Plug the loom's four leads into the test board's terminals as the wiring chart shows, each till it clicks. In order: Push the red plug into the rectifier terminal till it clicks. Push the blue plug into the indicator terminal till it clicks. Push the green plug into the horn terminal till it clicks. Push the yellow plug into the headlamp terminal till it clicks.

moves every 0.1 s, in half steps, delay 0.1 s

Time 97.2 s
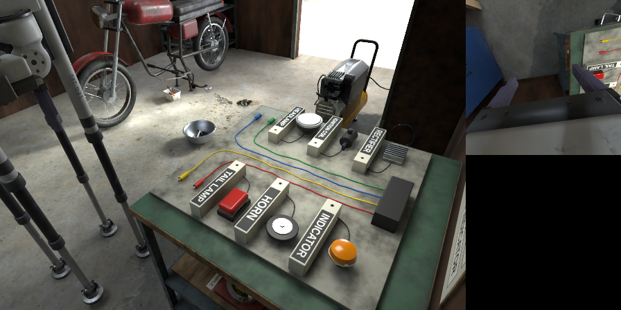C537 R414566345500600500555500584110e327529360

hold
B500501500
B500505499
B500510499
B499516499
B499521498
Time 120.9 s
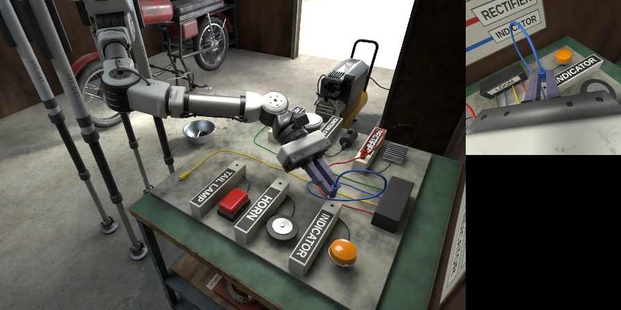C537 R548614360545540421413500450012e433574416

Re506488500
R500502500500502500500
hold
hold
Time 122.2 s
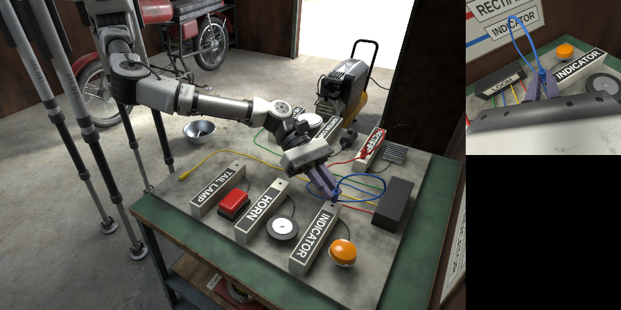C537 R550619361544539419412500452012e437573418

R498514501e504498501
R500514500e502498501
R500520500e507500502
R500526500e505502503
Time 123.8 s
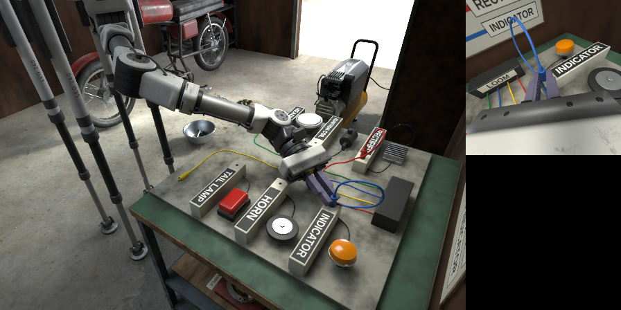C537 R550623362545536418412500452012e441567419

R501498498
R501496498
R501496498501500502500
hold
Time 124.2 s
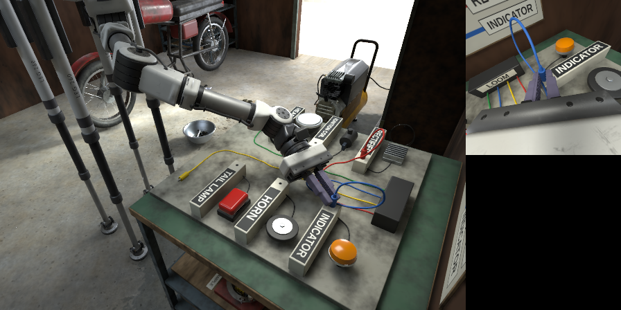C537 R550623361544539419412500452012e441565418

hold
R499498498498500499528
R499500498
hold
R502502499500500500500
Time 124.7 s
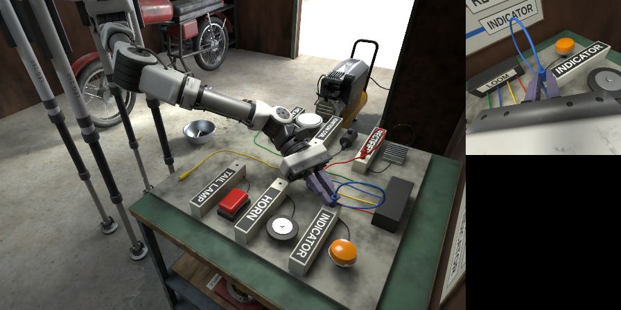C537 R550623361544539419412500452026e441565418

hold
hold
hold
hold
R494490510505504503500
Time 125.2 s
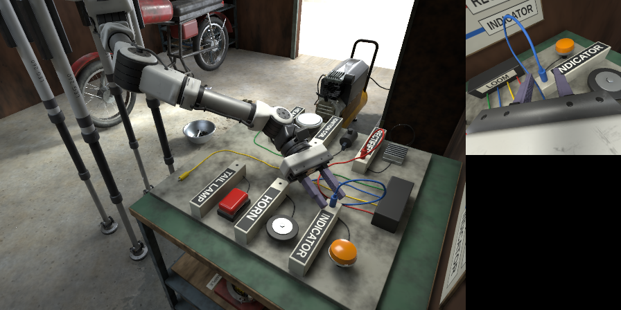C537 R550623361544539419412500452040e441566419

R488478524510508506500
R481462546519514509500
R475454567531520514500
R470448589542526518500
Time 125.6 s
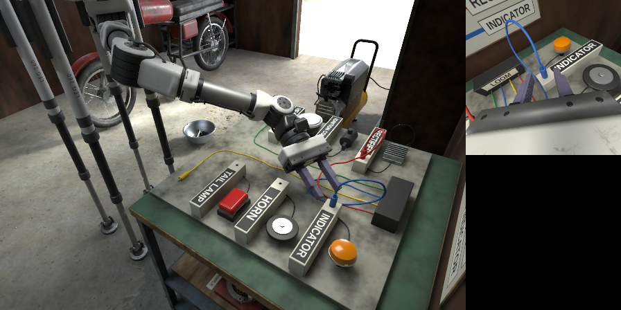C537 R547617368536549421409500459040e440558418

R470448605551530519500
R473454615554532517500
R475462616556534514500
R475472616559534511500
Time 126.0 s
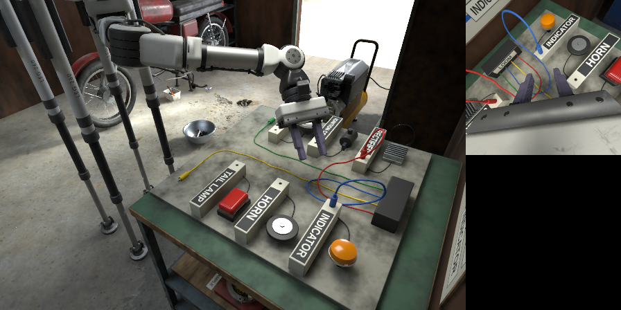C537 R542608387517574435403501476040e443551420

R477478616560534507500
R477484616559534503500
R479492615558534501500
R479498615558534499500
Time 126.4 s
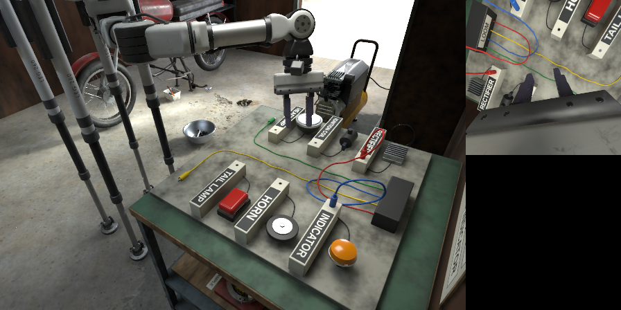C537 R536603414500597474400501503040e446552421

R479504615559534495500
R479512615557534489500
R479518615557536487500
R479526613557534482500
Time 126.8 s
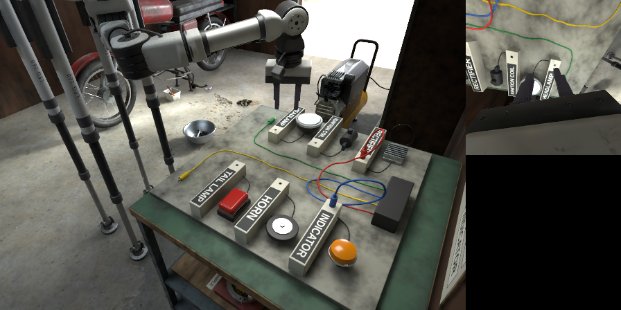C537 R532604438505599514404501527040e439563418

R482532609556534479500
R483540598552532478500
R485548585548530477500
R488552563538526479500
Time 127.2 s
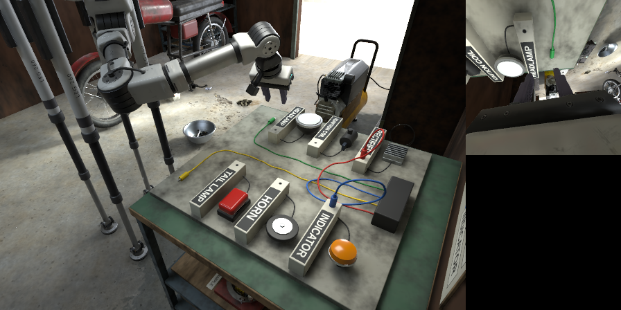C537 R528612460526585545413501548040e425586416

R493548543530520482500
R496538524522512488500
R499530511512508493500
hold
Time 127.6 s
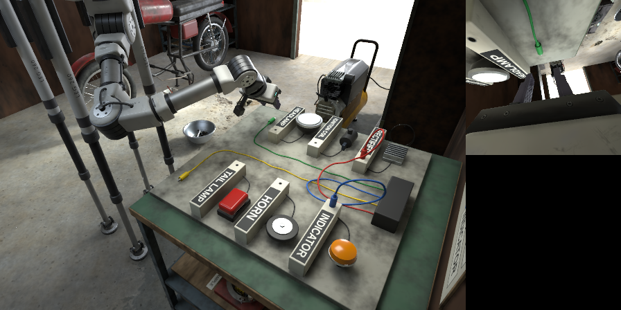C537 R527621467541572556419500559040e415600420

R500506500
hold
hold
R500506500
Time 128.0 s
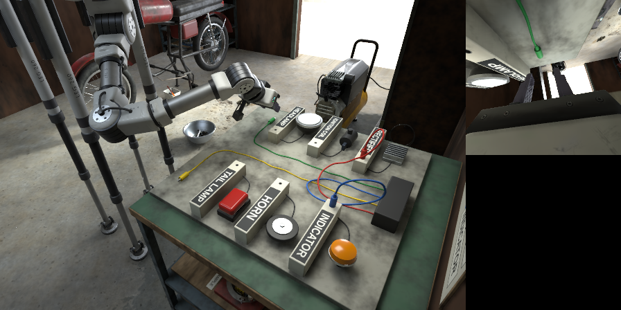C537 R527623468542571557420500560040e415601421

R500516500
R502532499
R504542499
R502544499
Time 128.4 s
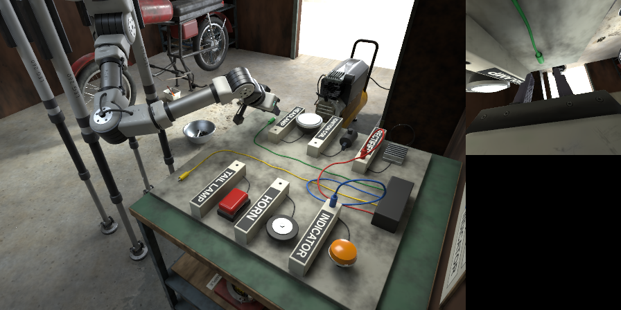C537 R527627468542571557420500560040e414602421

R502540499
R500530500499500498500
R500518500
R500508500
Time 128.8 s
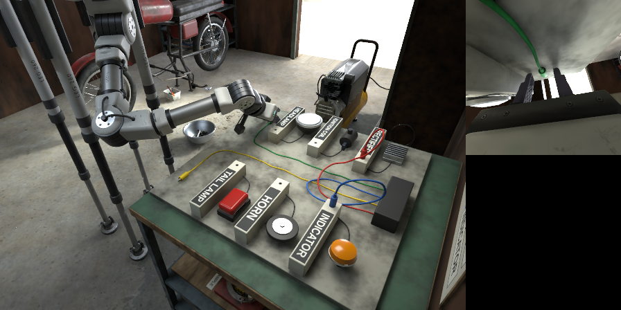C537 R527635467543570557420500560040e413606423

R500504500
hold
R500500500500500500460
hold
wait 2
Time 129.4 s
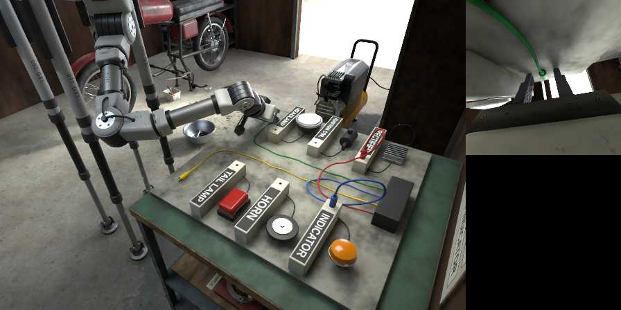C537 R527635468543570556420500560040e413607423

hold
hold
hold
hold
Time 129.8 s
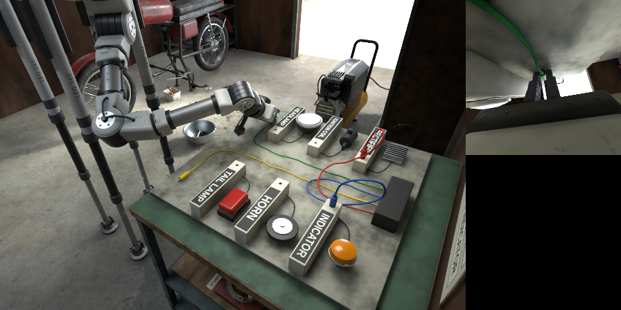C537 R527635468543570556420500560012e413607423

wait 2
R499486498497496503500
R498470494493490506500
R500446484484482510500
R498430469477474514500
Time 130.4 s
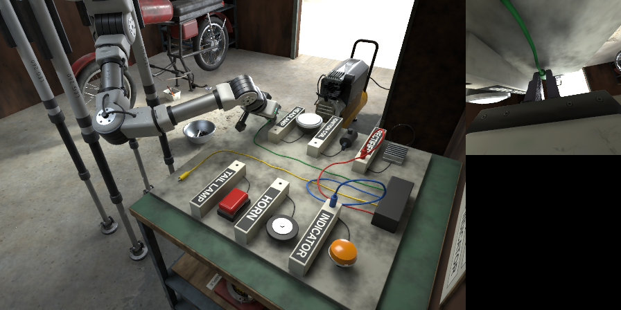C537 R527631467538574556417500556012e415603422

R499420449467464517500
R498422430461458517500
R498430416457456516500
R496442408456454514500
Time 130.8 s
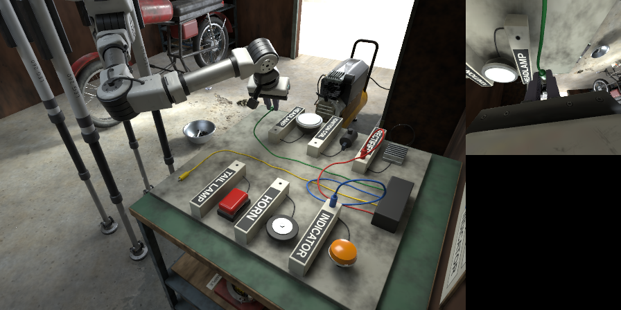C537 R527615455515589543405501532011e428582416

R496452402455454510500
R495462398454454504500e522430504
R494470394452456500500e509444502
R496478391453456496500
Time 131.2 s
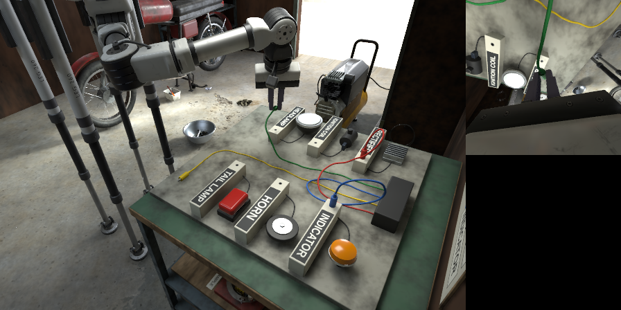C537 R526604431500600510400500495012e437560417

R496484391454454492500
R496490391456454489500
R494496392457454485500
R495502396458454482500
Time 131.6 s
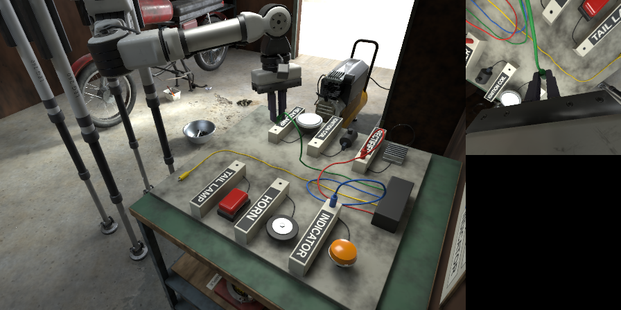C537 R525601411507598482406500466012e432554415

R495510398459454478500
R496516402462456475500
R497524412466458472500
R497532426470460473500
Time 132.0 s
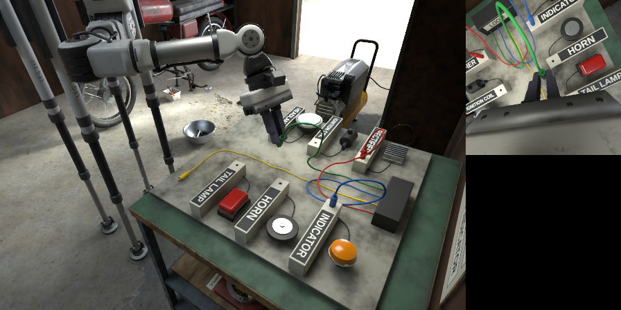C537 R524604388535585459424500435012e413557411

R498538447477466475500
R498540463484474479500
R499534482490482484500
R500526492493490489500
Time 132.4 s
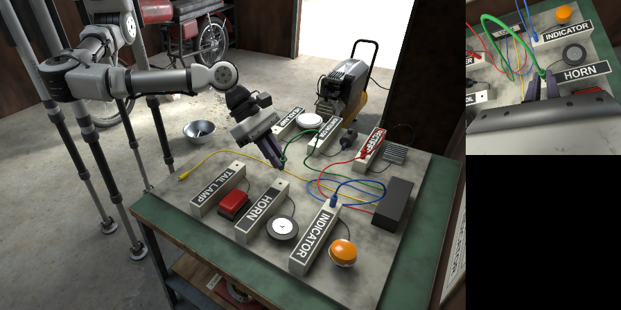C537 R523612379553573457438500422012e403565411

R499514498
hold
R500500500
hold
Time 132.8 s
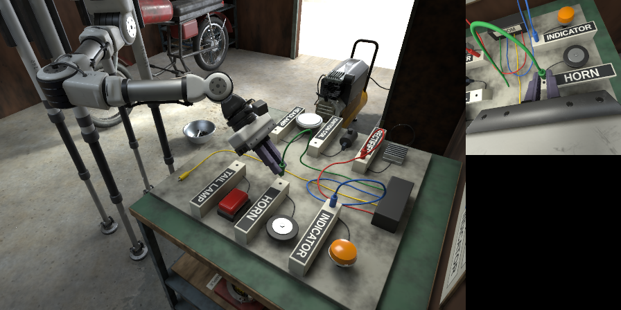C537 R523614379557571457440500420012e400569411

hold
R501504504
R502510508
R501518510500498500500
R501520510
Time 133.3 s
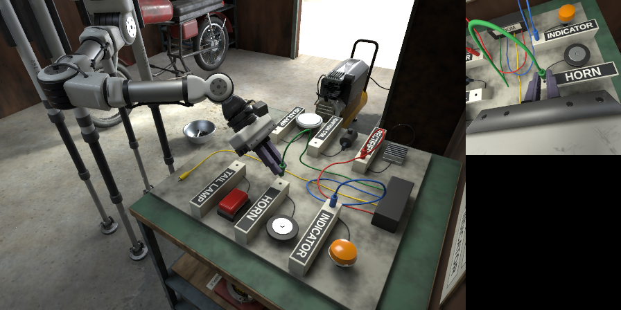C537 R523616380557571458440500420012e400570411

R500520506
R501520504
R501518502
R500514500
